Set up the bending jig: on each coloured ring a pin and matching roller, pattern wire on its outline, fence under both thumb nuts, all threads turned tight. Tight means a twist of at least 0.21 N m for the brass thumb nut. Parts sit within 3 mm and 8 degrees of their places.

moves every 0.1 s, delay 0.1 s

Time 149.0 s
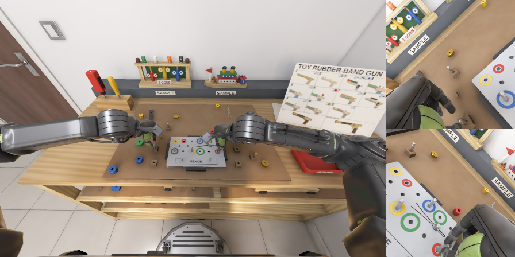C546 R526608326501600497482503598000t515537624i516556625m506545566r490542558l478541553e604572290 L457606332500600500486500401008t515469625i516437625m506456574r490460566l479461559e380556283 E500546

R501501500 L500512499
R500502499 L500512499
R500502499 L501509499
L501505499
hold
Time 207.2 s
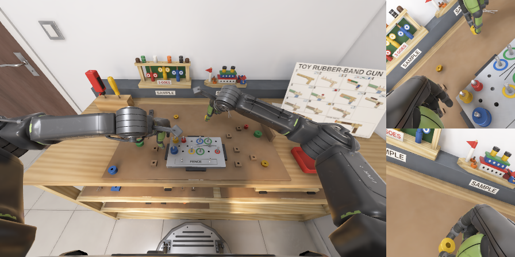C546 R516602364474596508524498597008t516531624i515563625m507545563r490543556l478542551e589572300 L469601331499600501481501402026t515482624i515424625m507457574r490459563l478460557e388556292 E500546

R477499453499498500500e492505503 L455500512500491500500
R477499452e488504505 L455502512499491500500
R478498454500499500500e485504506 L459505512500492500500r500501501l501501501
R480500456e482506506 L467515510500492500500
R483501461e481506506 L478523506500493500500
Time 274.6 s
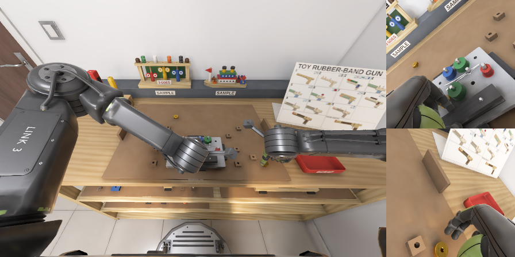C546 R571612312500600500585500553037t515521624i523572625m506573625r490541566l478539559e619546275 L501613315501600500501500400008t515469624i515437625m507455563r490457556l478458551e432537311 E500546

Lt500501500i500499500
L499499499t500503500i500497500
Lt500504500i500496500
hold
Li500499500m500500501
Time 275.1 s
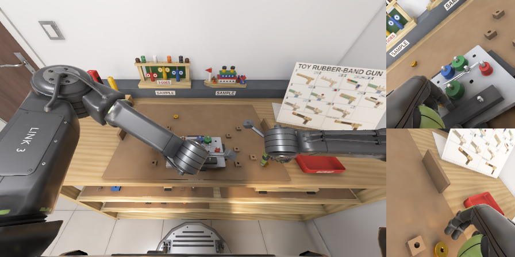C546 R571612312500600500585500553037t515521624i523572625m506573625r490541566l478539559e619546275 L501614316501600501501501400013t515472624i515434625m507455563r490457556l478458551e433537311 E500546

Lm500501505r500501502l500500503
Lm500500506r500502506l500501504
Lm499500506r500501504l501503504
L499498499m499500502r500503504l501502505
L499495499m500500502r500502504l500500503
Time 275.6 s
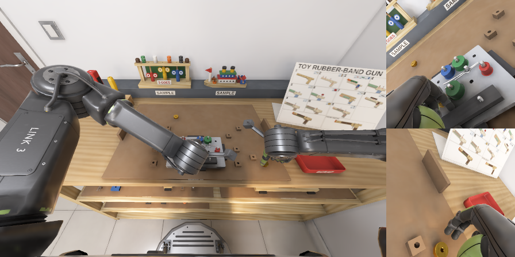C546 R571612312500600500585500553037t515521624i523572625m506573625r490541566l478539559e619546275 L501614315501600500501500400015t515474624i515432626m506456569r490459561l478460555e433537311 E500546

L499492499m500500502l500500503
L499489499
L499485500m500500502r500499502
L497477504500501500500m500500502l501500501
L495470510500502500500m500500502
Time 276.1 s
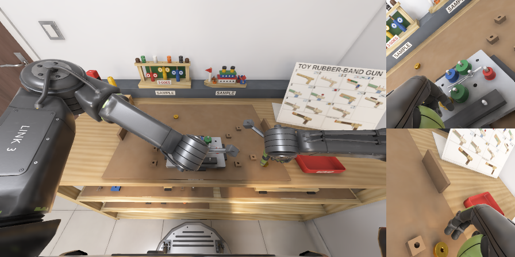C546 R571612312500600500585500553037t515521624i523572625m506573625r490541566l478539559e619546275 L501608316501600500500500400015t515474624i515432626m506456571r490460565l478461559e431535310 E500546

L490473525500503500500m500500502
L484481539500504500500
L481489547500505500500
L480496549500505501500m500500501
L480500549500504501500
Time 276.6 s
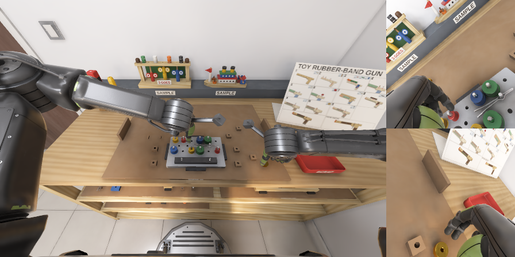C546 R571612312500600500585500553037t515521624i523572625m506573625r490541566l478539559e619546275 L494598335501600500493500400015t515474624i515432626m506456574r490460566l479461559e418530306 E500546

L481499549500504500500
L480499550500504500500e491506498
L480499550501504500500
L480499550501504500500
R499500499 L481499548500504500500
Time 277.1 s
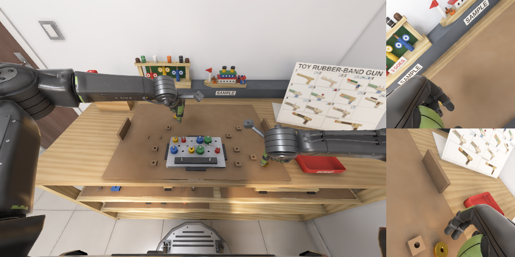C546 R571612312500600500585500553037t515521624i523572625m506573625r490541566l478539559e619546274 L484598363500600500485500401015t515474624i515432626m507456574r490460566l479461559e412534304 E500546

R498505498 L482500546500504500500
R496510497 L484500542501504500500
R497511497 L489503529501503500500
R499509498 L494504515
L497502505501501500500
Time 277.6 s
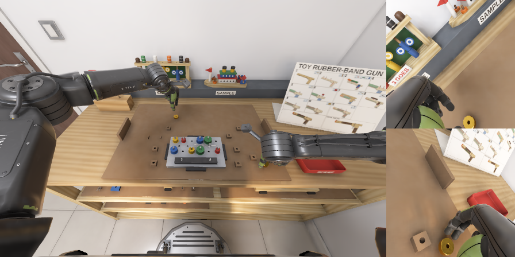C546 R570616311500600500585500553037t515521624i523572625m506573625r490541566l478539559e618547276 L476599385500600499479499402015t515474624i515432626m507456574r490460566l479461559e416540307 E500546

L499500500
hold
R499499499t500505500i500496500m500495500
hold
Ri500496500m500495500
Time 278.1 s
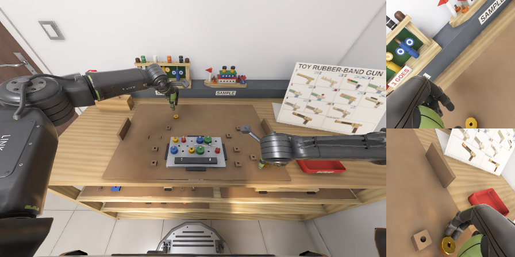C546 R570617311500600500585500553033t515523624i523571625m506570625r490541566l478539559e618548276 L475599386500600500478500402015t515474624i515432626m507456574r490460566l479461559e416541307 E500546

Rt500504500i500496500m500495500
Rt500504500i500496500
Ri500496500
Rt500504499i500499500m500498499
Rt501512496i500496498m500494497r500500498l501500498
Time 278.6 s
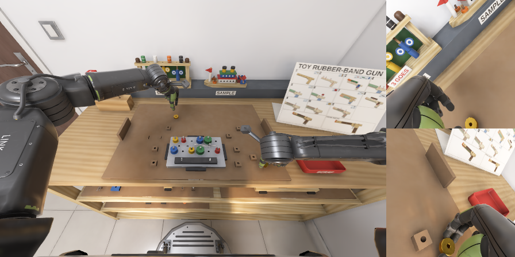C546 R570617311500600500585500553023t515527624i523565625m506565625r490541566l478539559e618548276 L475599386500600500478500402015t515474624i515432626m507456574r490460566l479461559e416541307 E500546

Rt502519494i499493497m500491496r500500497
Rt501517495l501500497
Rt501518495i499491498m500490497r500500497
Rt501518494m500490496r500500497l500500498
Rl500500498
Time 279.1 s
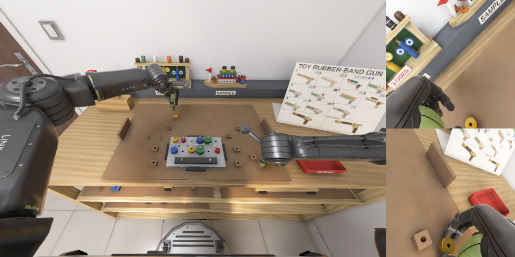C546 R570617311500600500585500553020t516530624i524565625m506565625r490540562l479539556e618548276 L475599386500600500478500402015t515474624i515432626m507456574r490460566l479461559e416541307 E500546

Rt501516495r500500497l500500498
Rt501515496i499493498m499491497l500501498
Rt500514496m499492497r500501497l500501498
Rt500513496i499494498l500501498
Rt500512497i499495499m500493498l500501498
Rt501511497r499501498 L500498498
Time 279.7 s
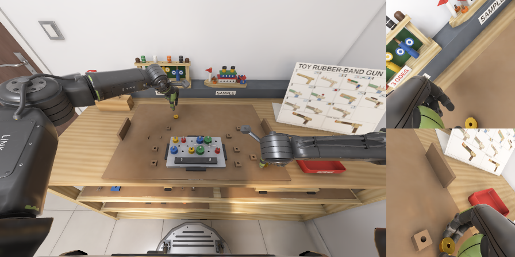C546 R570617311500600500585500553020t515529624i524564625m506564625r491541558l479541552e618548276 L475599386500600500478500402015t515474624i515432626m507456574r490460566l479461559e416541307 E500546

Rm500494498l500501499
Rt501510497r499501499
Ri499496499r500501499
Rt500509498
Rm500495498 Lt500501501i500498501m500500501
Rr500501500 Lt500509502i500488502m499499509
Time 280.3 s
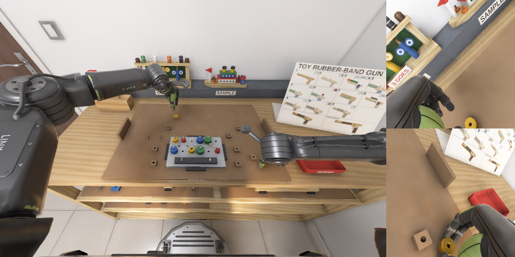C546 R570617311500600500585500553021t515529624i524564625m506564625r490543556l478542551e618548276 L476599386500600500478500402015t515474624i515432626m507456574r490460566l479461559e416541307 E500546

Lt500522502i502477502m498486535
Lt500530500i506469499m497458548
Lt500529497i506476497m499443539
Li507485496m502451517
L499499499m503473502
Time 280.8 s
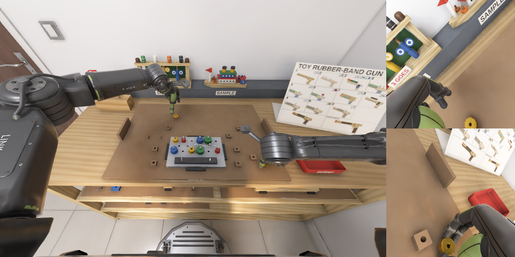C546 R570617311500600500585500553021t515529624i524564625m506564625r490543556l478542551e618548276 L476599386500600500478500402086t515507625i521400626m504411625r490460566l479461559e416541307 E500546

hold
Lm500496500
Lt500489501i500509500m500512500
Lt500485501m500512500
Lt500486501m500511500
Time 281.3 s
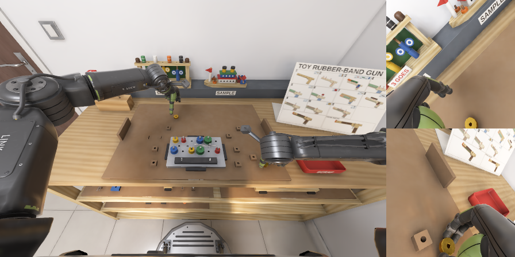C546 R570617311500600500585500553021t515529624i524564625m506564625r490543556l478542551e618548276 L475599386500600500478500402089t515506624i523403627m506400626r490460566l479461559e416541307 E500546

Lt500489500i500508499m500512500
Lt500488500i500510500m500512500
Lt500488500i500510500m500512500
Lt500489500i500511500m500512500
Lt500491500i500511500m500507500
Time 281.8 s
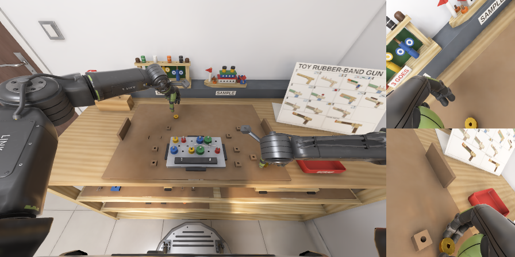C546 R570617311500600500585500553021t515529624i524564625m506564625r490543556l478542551e618548276 L475599386500600500478500402053t515486625i523418626m506418625r490460566l479461559e416541307 E500546

Lt501494499i500503499m500504499l500500499
Lt500499500i500504500m500504500l500501500
Lt501494499i500505499m500505499
Lt501483496i499512498m500510497r500500497l500500498
Lt500496500i500502500m500502500r500500501l500499500
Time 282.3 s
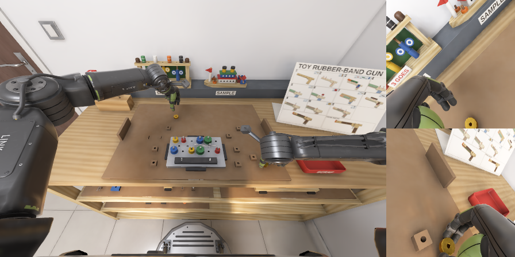C546 R570617311500600500585500553021t515529624i524564625m506564625r490543556l478542551e618548276 L475599386500600500478500402035t515478624i523428625m506428625r490460566l479461559e416541307 E500546

Lt499505501i501497501m500498501r500500501l500500501
Lm500495502
hold
Li500499500
hold
hold
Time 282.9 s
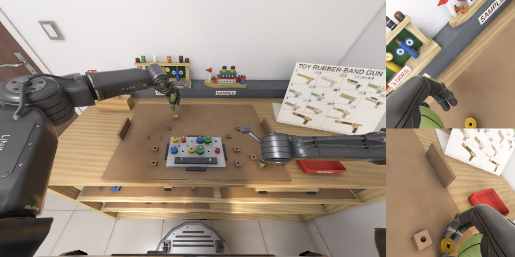C546 R570617311500600500585500553021t515529624i524564625m506564625r490543556l478542551e618548276 L475599386500600500478500402037t514479624i524427626m506427625r490460566l478461560e416541307 E500546

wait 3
L500502499
L500507499
L500514499
L500519499
L499521499
L499519499
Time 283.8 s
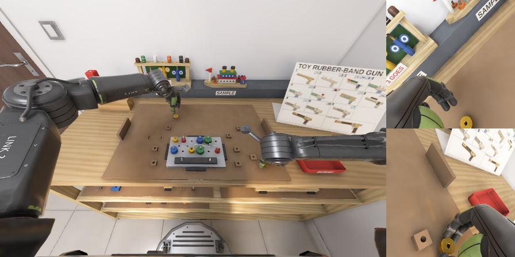C546 R570617311500600500585500553021t515529624i524564625m506564625r490543556l478542551e618548276 L476605386500600500478500402037t514479624i524427626m506427625r490460566l478461560e417544308 E500546

L499513499
L499508499
L499504499
hold
hold
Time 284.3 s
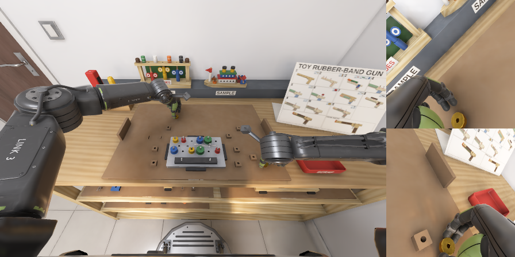C546 R570617311500600500585500553021t515529624i524564625m506564625r490543556l478542551e618548276 L476612386500600500478500402037t514479624i524427626m506427625r490460566l478461560e417548309 E500546

hold
L498503498
L498508498
L498509498
L499507499
L499503499
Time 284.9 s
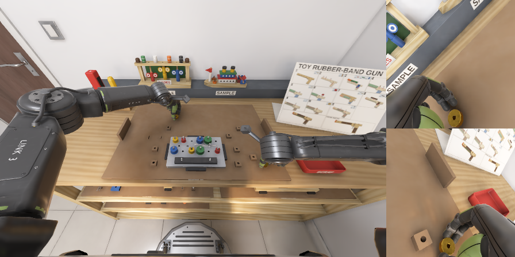C546 R570617311500600500585500553021t515529624i524564625m506564625r490543556l478542551e618548276 L475616385500600500478500402037t514479624i524427626m506427625r490460566l478461560e417549309 E500546

hold
hold
Lt501494500i500505500m500505500
hold
Li500506500m500505500
Lt500496500i500506500m500505500
